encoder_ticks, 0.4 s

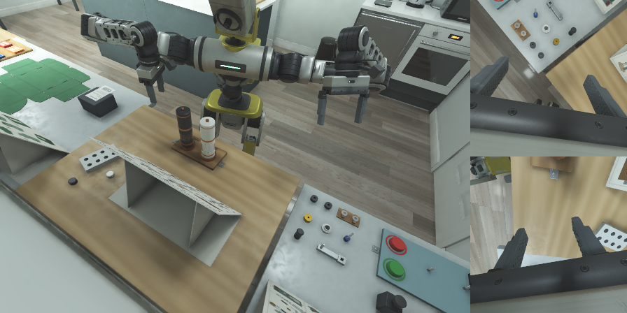R joints 133 74 -101 141 121 -99 157, 244 -245 210, 0 1 -100, 100 2 0, 65. L joints 134 85 -89 127 -85 110 -121, 337 373 304, 45 16 -88, 34 -94 0, 110. Torso joints 379. Base. Camera 901 140 704, -65 -7 -75, -19 98 7
3561,2892,902,3656,3429,916,3839,65,3577,3015,1032,3491,1081,3294,674,110,379,0,0,2048

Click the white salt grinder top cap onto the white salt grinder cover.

3484,3061,860,3550,3247,844,3740,65,3577,3014,1032,3492,1080,3295,674,110,379,0,0,2048
